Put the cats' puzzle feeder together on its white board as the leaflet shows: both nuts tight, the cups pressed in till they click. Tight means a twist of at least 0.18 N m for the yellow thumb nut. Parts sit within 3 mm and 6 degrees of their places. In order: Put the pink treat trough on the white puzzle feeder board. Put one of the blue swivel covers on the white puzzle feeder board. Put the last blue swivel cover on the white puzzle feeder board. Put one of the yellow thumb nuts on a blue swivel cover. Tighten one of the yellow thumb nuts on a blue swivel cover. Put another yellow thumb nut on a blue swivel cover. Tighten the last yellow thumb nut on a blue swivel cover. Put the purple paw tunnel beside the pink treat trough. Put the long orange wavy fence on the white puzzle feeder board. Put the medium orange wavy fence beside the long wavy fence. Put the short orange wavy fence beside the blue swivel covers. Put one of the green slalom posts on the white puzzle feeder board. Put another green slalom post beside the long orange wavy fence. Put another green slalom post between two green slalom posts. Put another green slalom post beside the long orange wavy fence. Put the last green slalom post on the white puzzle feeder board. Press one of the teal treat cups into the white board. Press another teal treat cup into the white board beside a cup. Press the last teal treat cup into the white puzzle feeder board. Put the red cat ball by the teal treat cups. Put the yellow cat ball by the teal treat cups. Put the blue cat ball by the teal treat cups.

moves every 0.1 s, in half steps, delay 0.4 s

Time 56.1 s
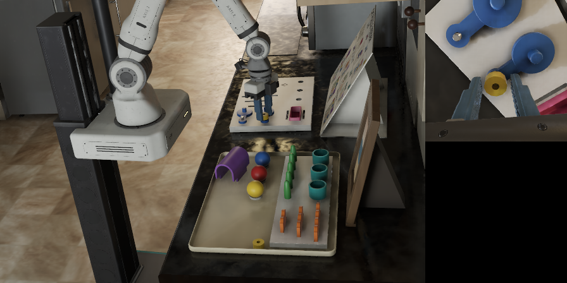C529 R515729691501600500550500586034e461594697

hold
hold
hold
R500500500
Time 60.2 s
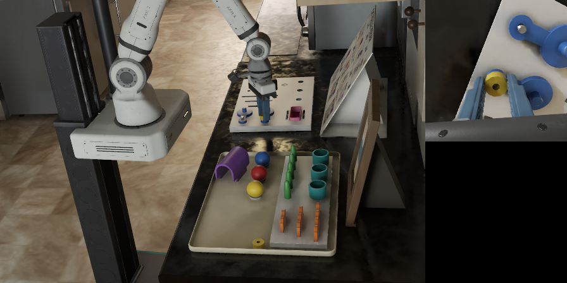C529 R515729691501600500475500597026e462594697

R500500500500482500508
R500500500500446500500
R500500500500408500500
R500500500500388500500
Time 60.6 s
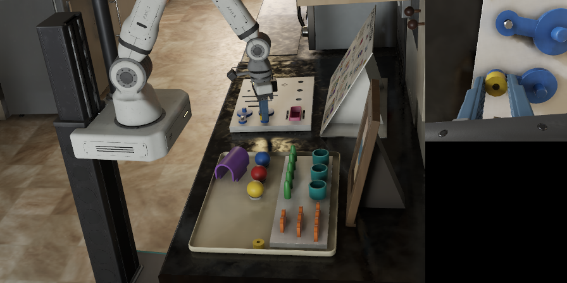C529 R515729691501600500487500599026e462594697

R500500500500384500500
R500500500500384500500
R500498500500382500500
R497498500500382500500
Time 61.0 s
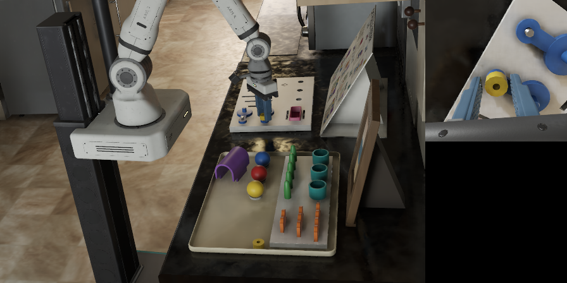C529 R515729691501600500446500584034e462594697

R497500500500384500500
R500500500500384500500
R500500500500384500500
R500500500500384500500
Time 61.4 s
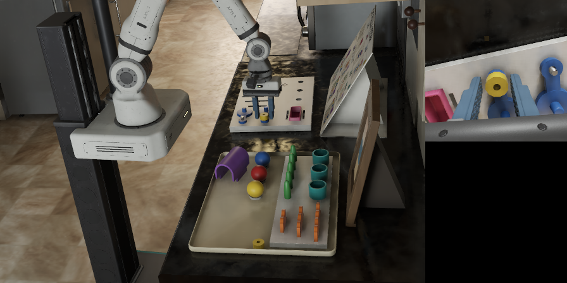C529 R515729691501600500402501518034e462594697

R500500500500384500500
R500500500500382500500
R500500500498382501500
R500500500498384501500
